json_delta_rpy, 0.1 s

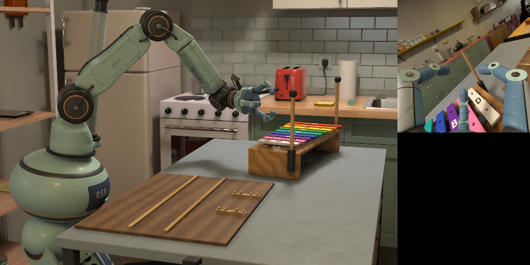R 600 123 228, 79 -61 3, -29 -42 -86, 59, tips 0 -37 138, 33 19 140, -33 19 140. Base. Camera 989 -1700 483, -32 93 -19, 95 32 -1

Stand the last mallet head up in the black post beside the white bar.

{"done": true}
